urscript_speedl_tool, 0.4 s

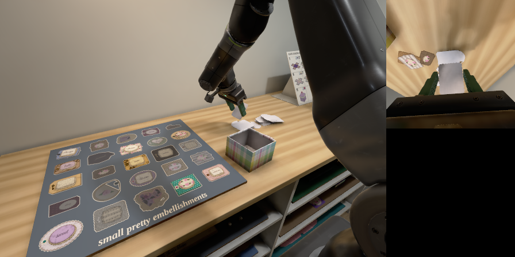R 181 315 710, 42 86 29, -54 -2 84, 56. Base. Camera 403, -1 49 87, 100 1 0

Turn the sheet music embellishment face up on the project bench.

speedl(in_tool([0.078, 0.001, -0.014, -0.28, -1.17, -0.32]), a=5)
rq_move(131)
set_base([0.000, 0.000, 0.000])
